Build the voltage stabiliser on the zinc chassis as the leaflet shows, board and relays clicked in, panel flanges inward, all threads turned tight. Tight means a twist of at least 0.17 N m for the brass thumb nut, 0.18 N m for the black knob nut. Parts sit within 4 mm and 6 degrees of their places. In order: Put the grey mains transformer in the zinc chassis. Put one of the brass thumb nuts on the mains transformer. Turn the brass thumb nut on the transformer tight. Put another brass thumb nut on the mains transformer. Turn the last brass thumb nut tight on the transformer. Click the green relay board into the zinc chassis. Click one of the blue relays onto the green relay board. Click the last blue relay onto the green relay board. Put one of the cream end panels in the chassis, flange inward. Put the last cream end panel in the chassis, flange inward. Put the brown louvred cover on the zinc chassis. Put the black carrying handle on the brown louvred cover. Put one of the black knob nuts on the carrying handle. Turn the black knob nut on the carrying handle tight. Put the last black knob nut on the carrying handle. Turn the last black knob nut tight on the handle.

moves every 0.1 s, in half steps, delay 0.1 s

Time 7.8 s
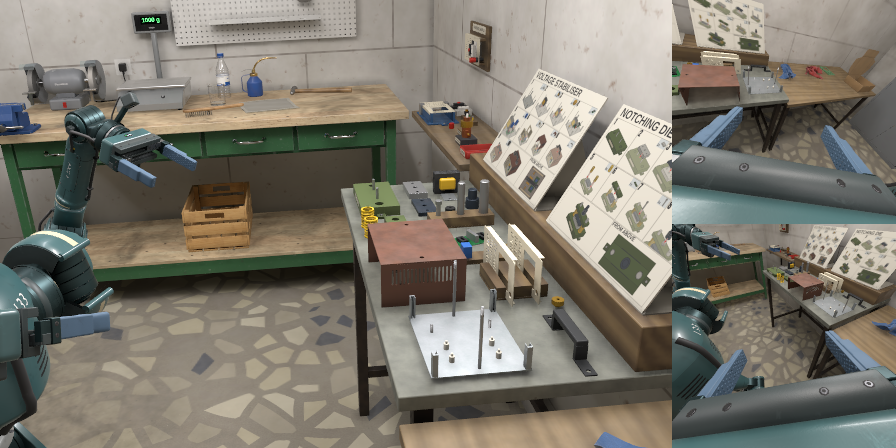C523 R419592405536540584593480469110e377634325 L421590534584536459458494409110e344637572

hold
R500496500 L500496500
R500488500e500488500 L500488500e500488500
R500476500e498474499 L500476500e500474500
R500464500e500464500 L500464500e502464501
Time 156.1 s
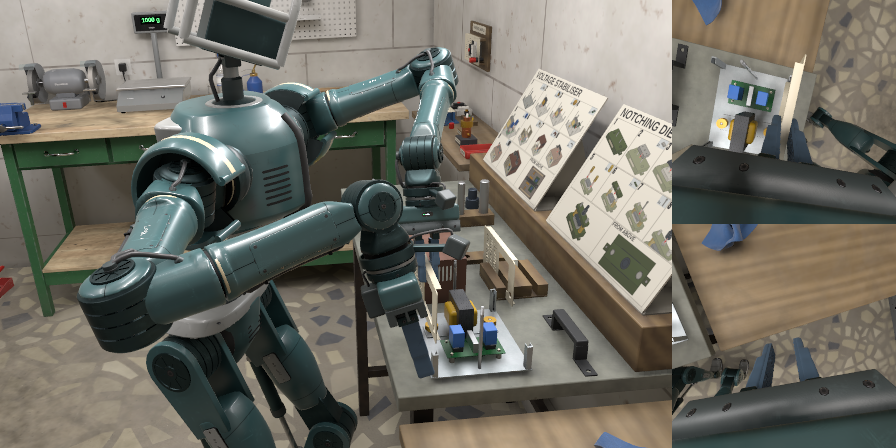C523 R523622419528594480499479402027e439587403 L534633497503595468400500491010e547559585

L502504501
hold
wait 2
L499502502502500501500
L497506501
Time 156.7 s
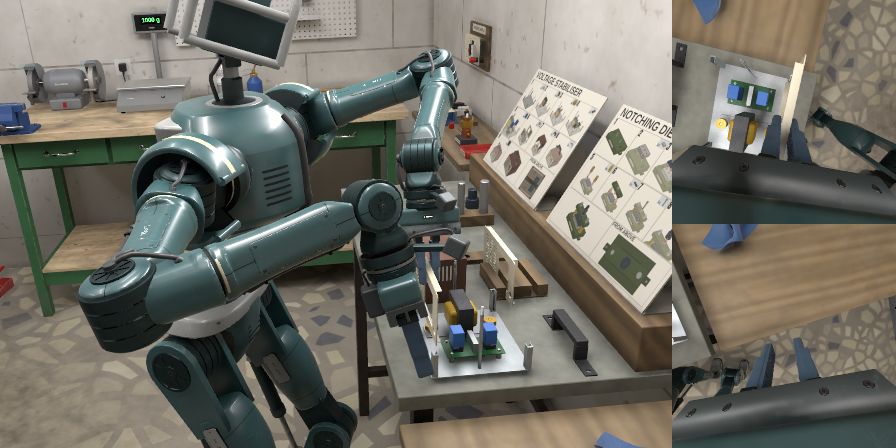C523 R523622419528594480499479402027e439587403 L535634497503595468400500491010e547559585

L497510501501498503500
L497510501
L500510500
L500510500
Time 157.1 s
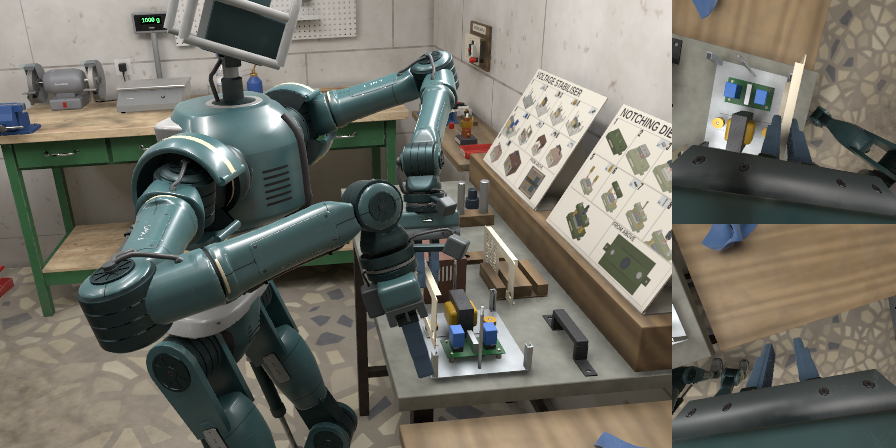C523 R523622419528594480499479402027e439587403 L534636497502595469401499490010e548560584

L500510496
L501508494
L500508496498500499500
L499508502494500499500
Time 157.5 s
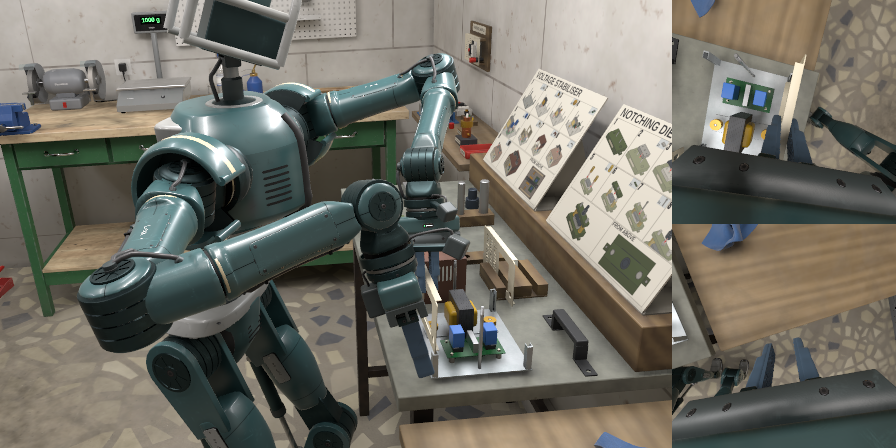C523 R523622420528594480499479402027e439587403 L534638496502595469401499490010e548562583

L498508504
L498508504496500500500
L500510504
L500510504497500501500
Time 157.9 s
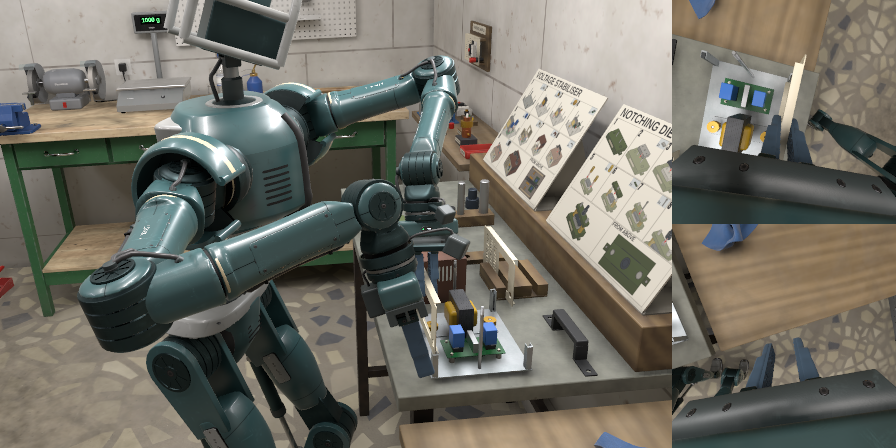C523 R523622420528594480499479402027e439587403 L534640496502594466401499490010e549563585

L499510502
L500510500
L500512500
L500512500
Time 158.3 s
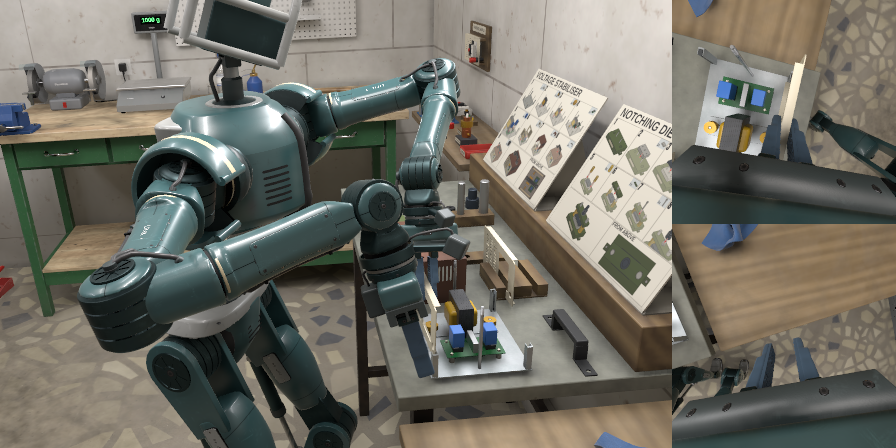C523 R523622420528594480499479402027e439587403 L534642497502594465401498490010e549564585

L500510500
L500510500
L499510502
L499510502
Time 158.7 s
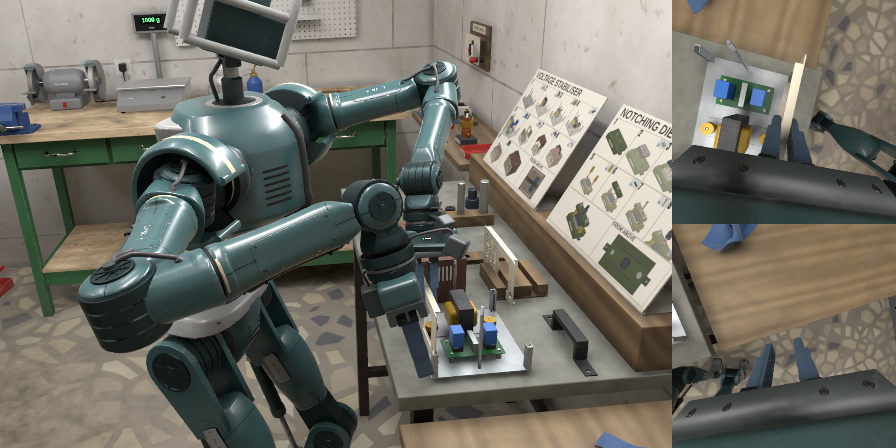C523 R523622420528594480499479402027e439587403 L534645497502594465401498490010e549566585

L500510500
L500512500
L500512500
L500510500
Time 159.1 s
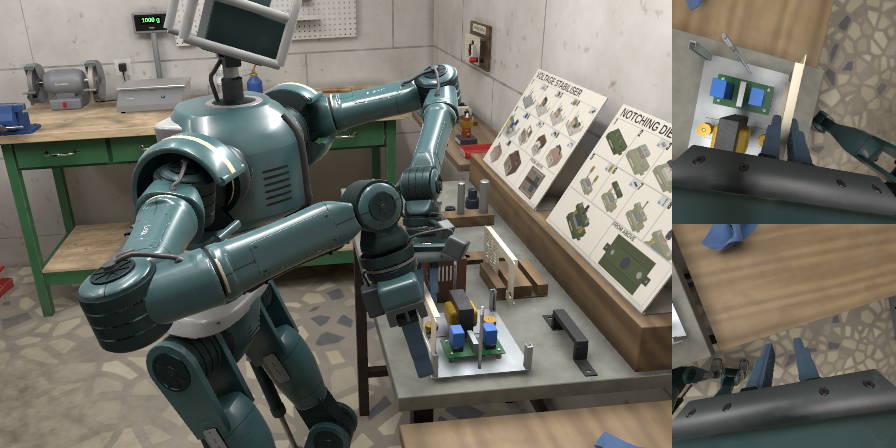C523 R523622420528594480499479402027e439587403 L534647497502594465401498490010e550567584

L500510500
L499510502
L499508502500500500500
L500500500
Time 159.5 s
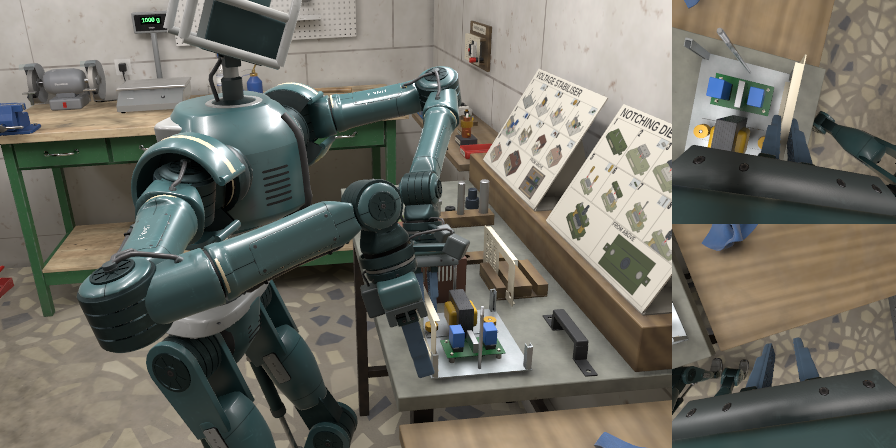C523 R522622420528594480499479402027e439587403 L534649497502593464401499490010e550568584

hold
hold
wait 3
L500500500500500500516
L499500502
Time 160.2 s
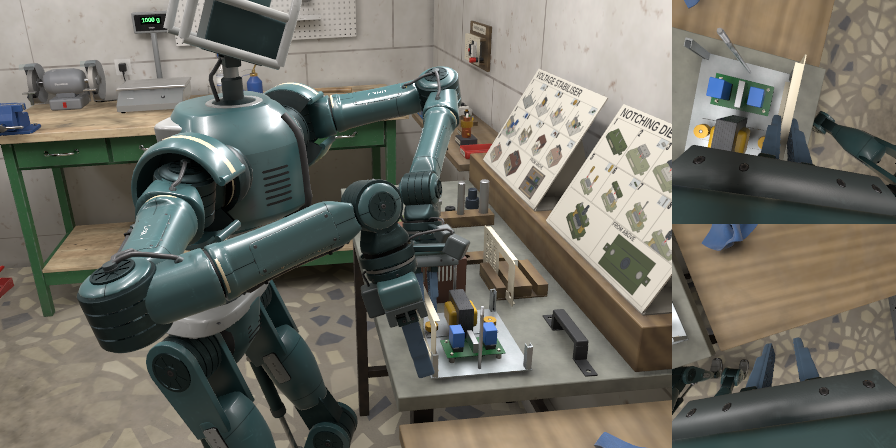C523 R523622420528594480499479402027e439587403 L534649497502593464401499490010e550568584

hold
hold
hold
L500492500
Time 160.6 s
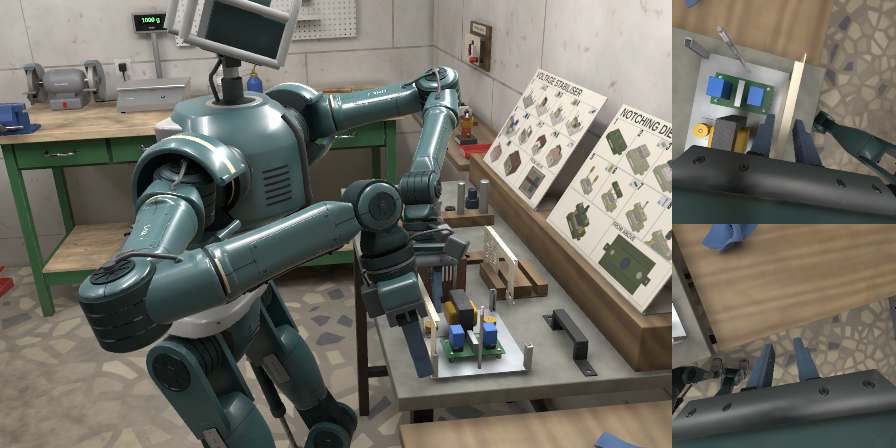C523 R523622420528594480499479402027e439587403 L534649497502593464401499490026e550568584

L500480500
L503458504
L506436510501498498500
L515428528504492497500
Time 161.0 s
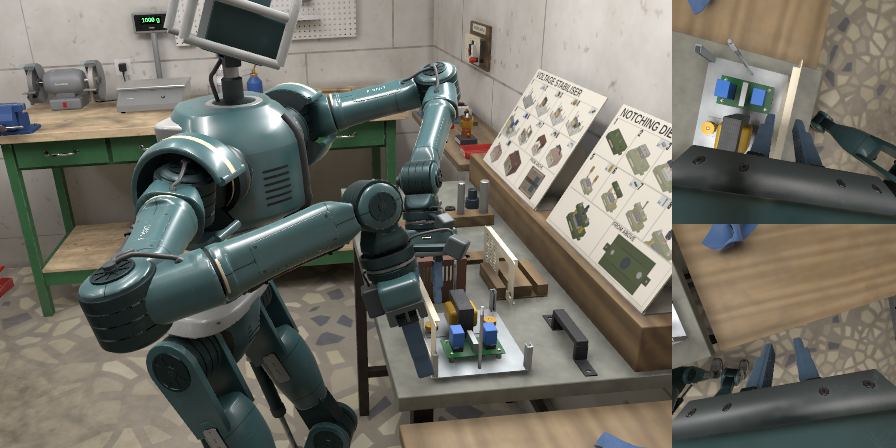C523 R523622419528594480499479402027e439587403 L534643498502593464401499490026e549566586

L526434551504486497500
L538456575504480497500
L548476592505474496500e481476587
L550486600505472494500
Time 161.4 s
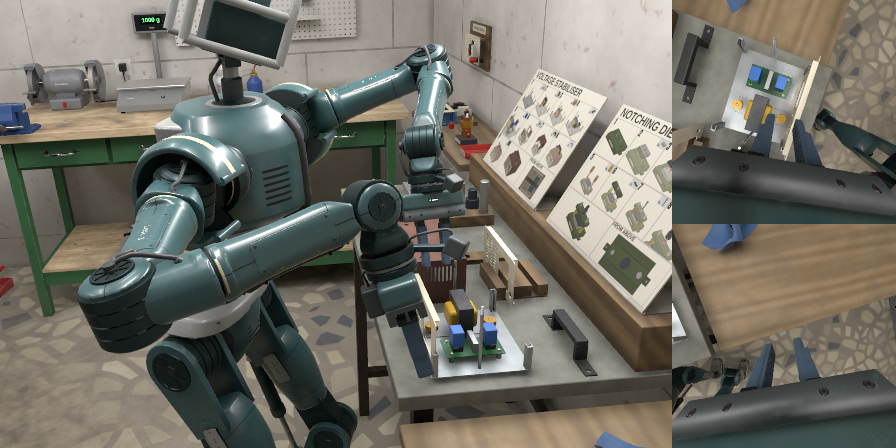C523 R523622419528594480499479402027e439587403 L541630511509594467403501478026e547559598

L550488600505472494500
L551490602505474494500
L553490603505474494500e463502586
L551488602507472495500
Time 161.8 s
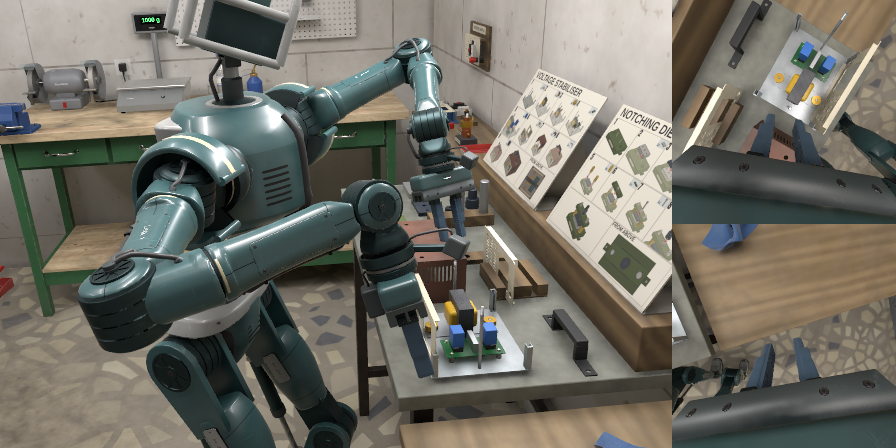C523 R523622420528594480500479402027e439587403 L552628533520594473409507459026e541557618

L550488600507472495500
L551490602507472495500
L553490603507472495500
L551490602509472496500e458520557
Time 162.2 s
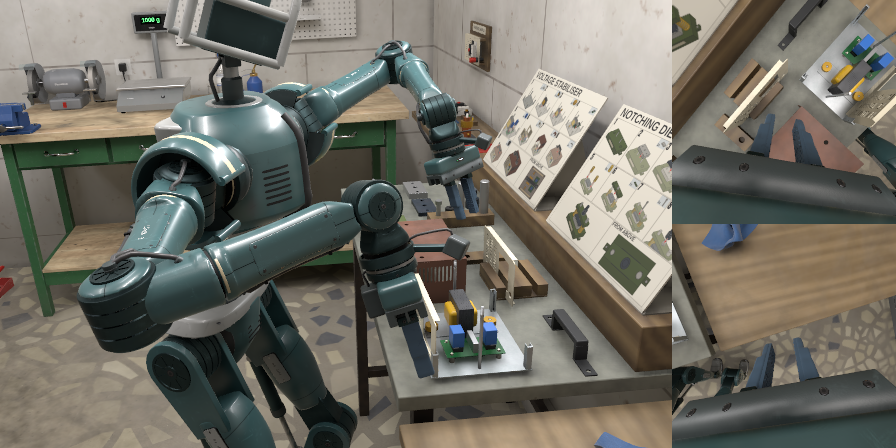C523 R523622420528594480499479402027e439587403 L563625555528595483420512441026e532560635

L551488602509472496500e459520549
L550488600509472496500e462522544
L546490595506474496500
L536492575506480496500
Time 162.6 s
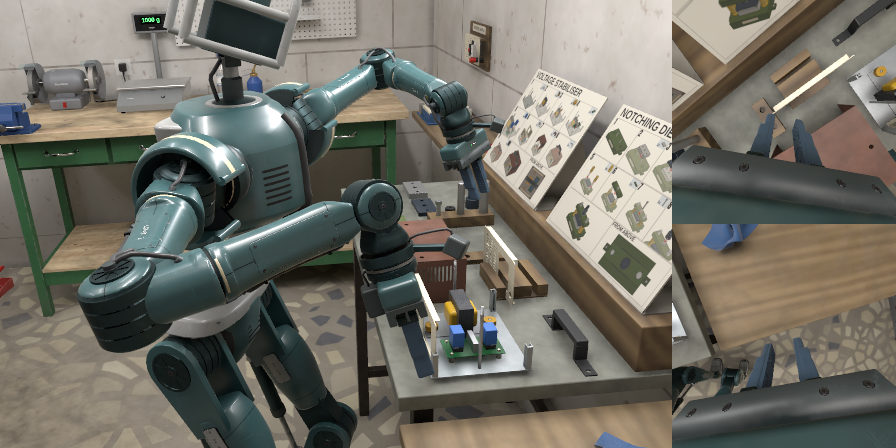C523 R523622420528594480499479402027e439587403 L574623578533594494435518427026e523566647

L525494548505488498500
L514496525503494499500
hold
hold
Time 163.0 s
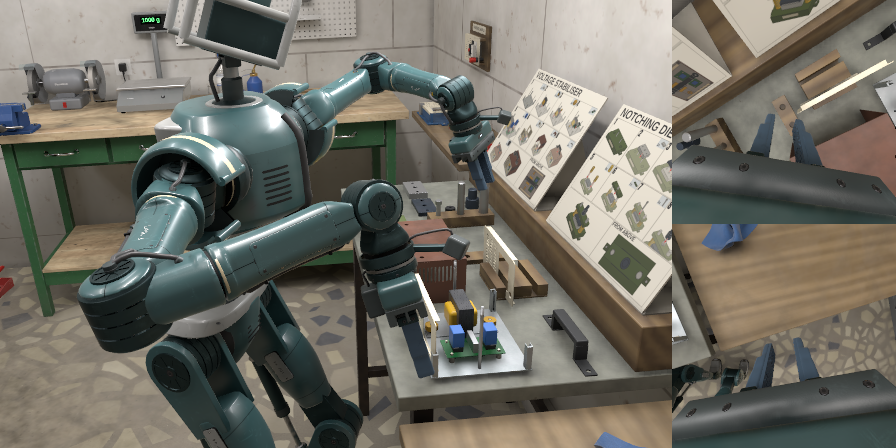C523 R523622419528594480499479402027e439587403 L579622587534594499441520422026e519569651

hold
hold
hold
B496499506
B488497520
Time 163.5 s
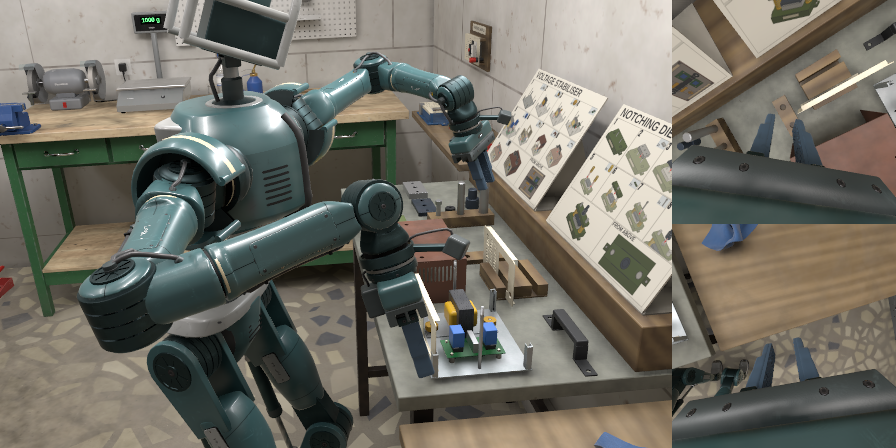C523 R523622420528594480500479402027e439587403 L578622587534594499441521422026e519569651

B478494536
B469491550
B463489561
B460487567
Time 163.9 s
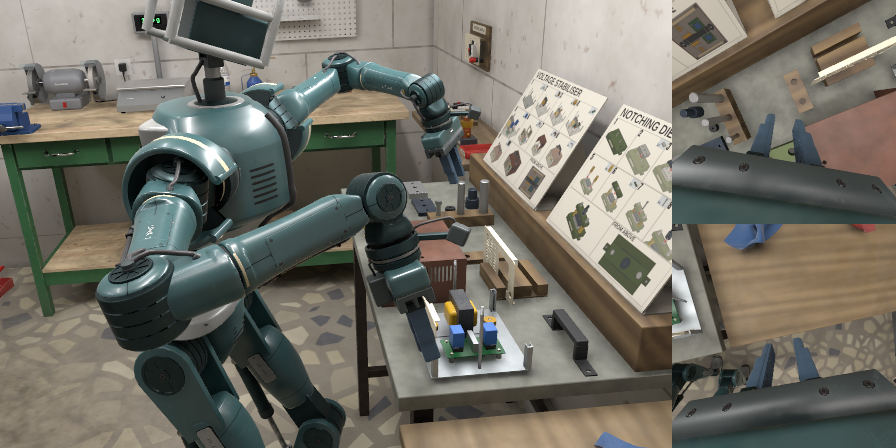C523 R526622430530594483511479403027e443587403 L561622603534594503451521415026e499569658

B458486569
B460487566
B464489560
B471491550
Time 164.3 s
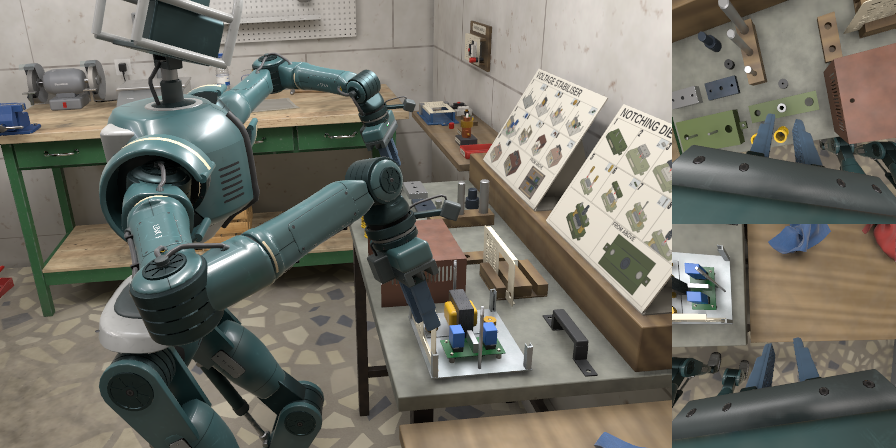C523 R527622448533594490531479407027e452587406 L526622625533594510469521407026e455569666

B479494536
B488497520
B499499506
B514500500
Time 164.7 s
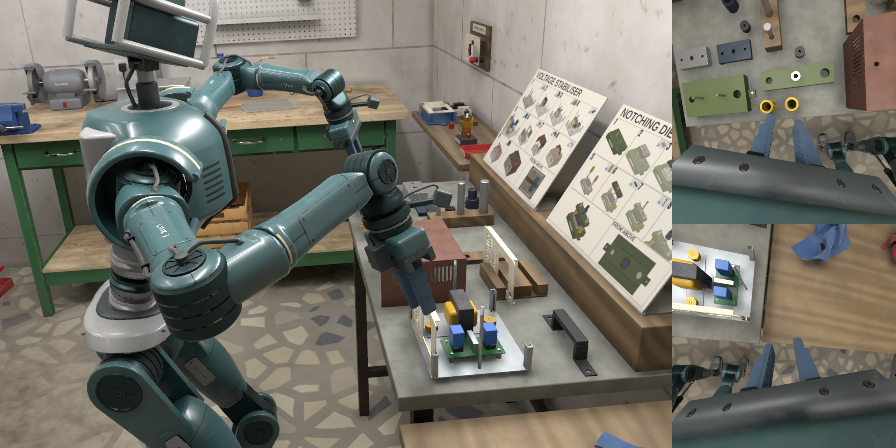C523 R527622457534594493539479410027e457587408 L510622633532594513478521405026e430569667

B531500499
B545500500
B553500500
B554500500
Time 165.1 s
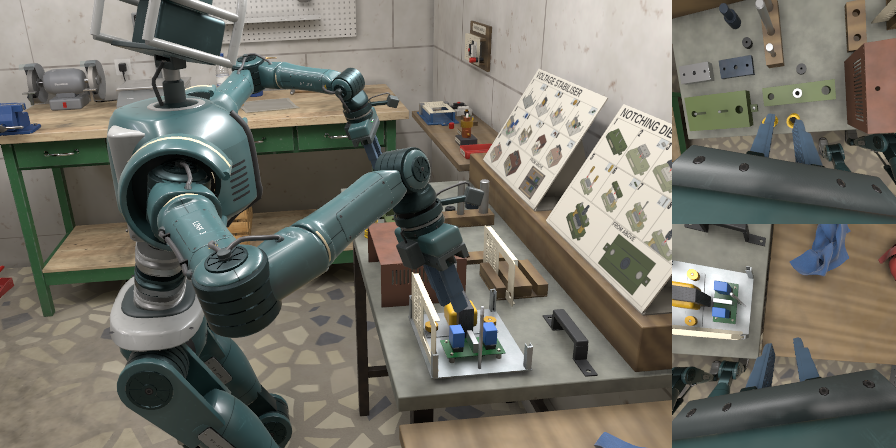C523 R541622458534594493539479410027e468587409 L525622634532594513478521405026e441569668

B550500500
B542500500
B529500500
B512500500
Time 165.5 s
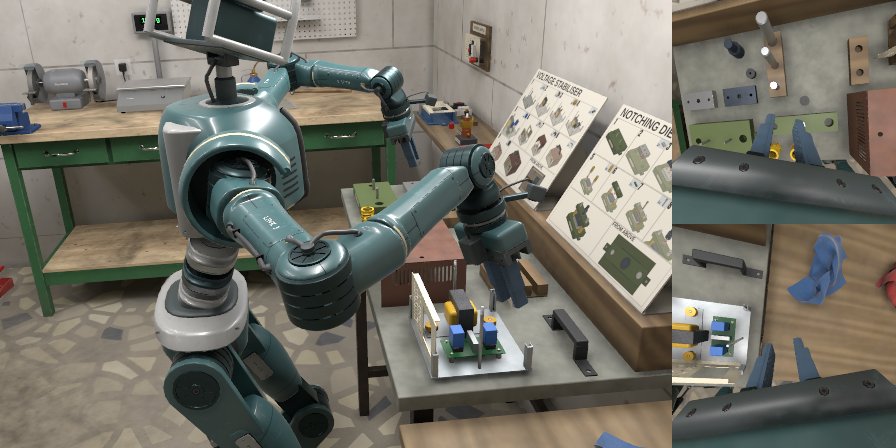C523 R560622460533594493539479410027e490587411 L544622636531594513478521405026e463569670

hold
hold
hold
hold
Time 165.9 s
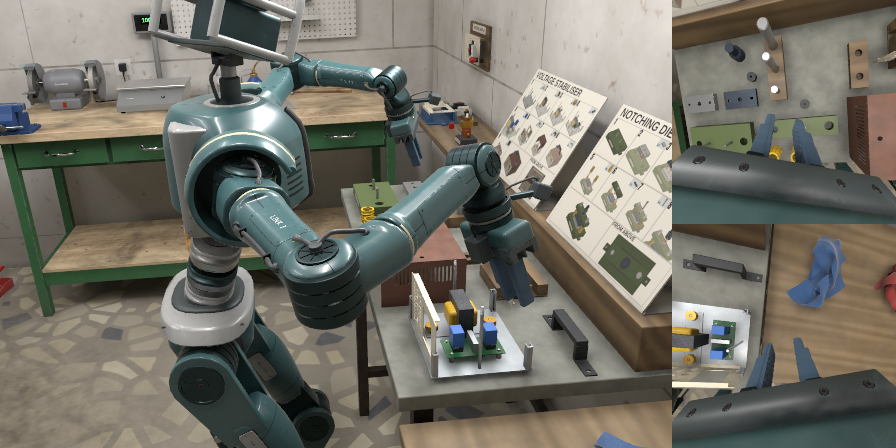C523 R563622460534594493539479410027e493587411 L546622636532594513478521405026e466569670

hold
hold
hold
hold
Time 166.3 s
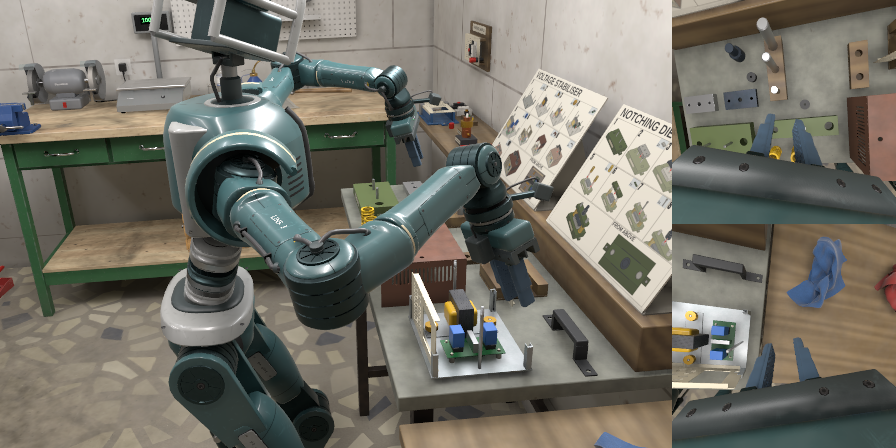C523 R563622460534594493539479410027e493587411 L546622636532594513478521405026e466569670

R504502518502494501500
R509504540502486501500
R516506569504474500500
R523508592506466501500
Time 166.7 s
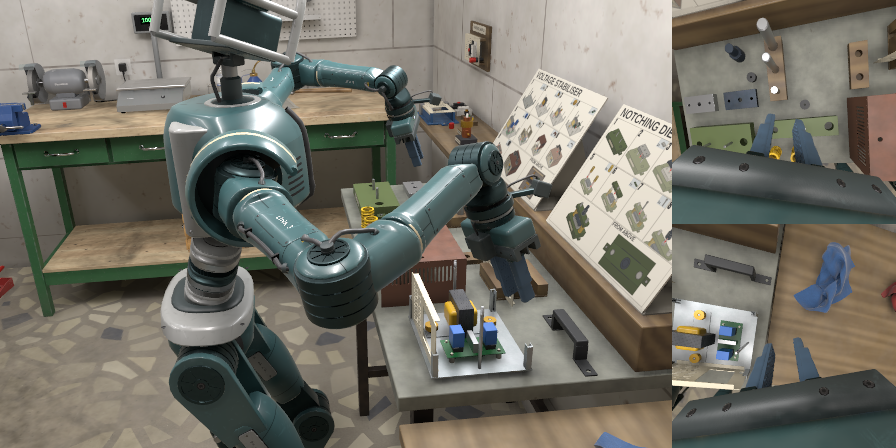C523 R564622466534594496546480413027e496587412 L546622636532594513478521405026e466569670

R523510608508460502500
R524512616508458502500
R525510618508456502500
R525510618510456503500
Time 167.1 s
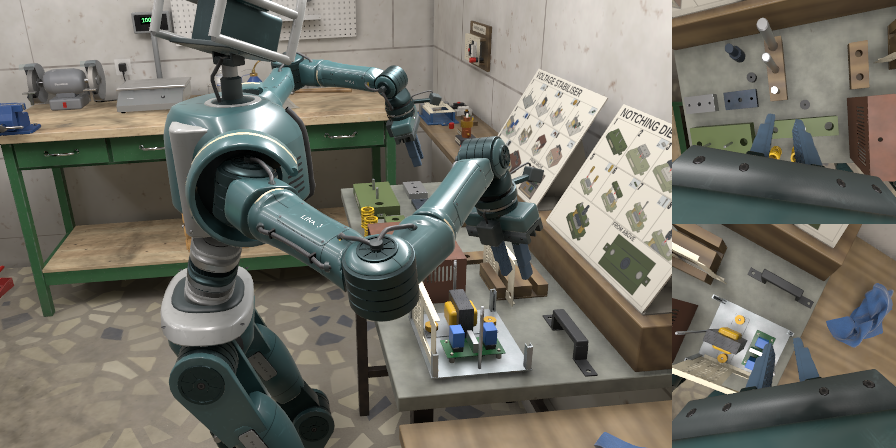C523 R570625490531594512570486430027e509591421 L546622636532594513478521405026e466569670

R524510616509456505500e562508568
R522512615507456504500e557508569
R522510615507458504500e555508577
R522510615507458504500
